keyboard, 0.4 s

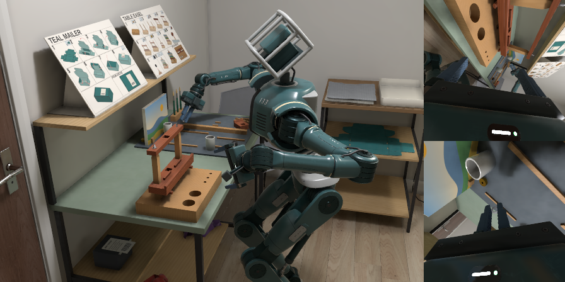R -151 734 1989, -44 78 -45, 72 60 33, 14. L 21 656 1305, -51 49 71, -28 -87 41, 110. Base. Camera 835, -1 39 92, 100 3 0

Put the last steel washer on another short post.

R> d2 r7 s32 k2 q10 j3 x14
